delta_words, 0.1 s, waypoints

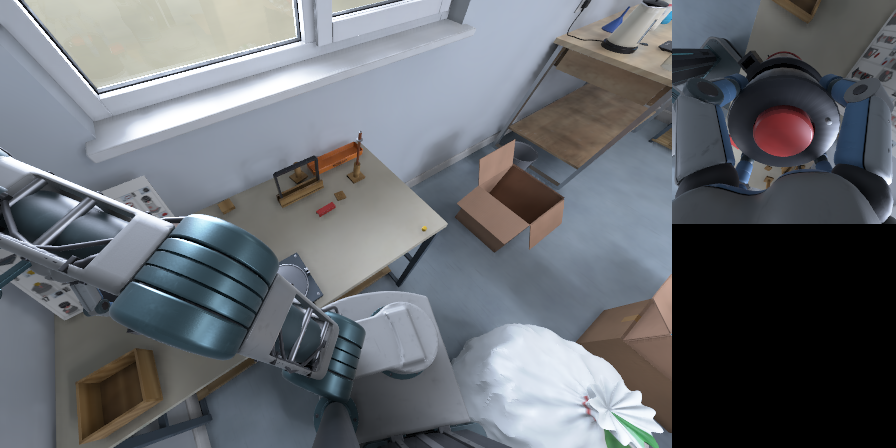R -380 422 163, 0 100 0, -26 0 97, 124, tips 0 -72 158, 71 0 158, 0 72 158, -71 0 158. Base. Camera 784, 0 84 54, 100 0 0

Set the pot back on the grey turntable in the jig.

R right 36 up 3 away 14 cw 10 close 15t500525499i460500496m500462497r537500497 B500500500
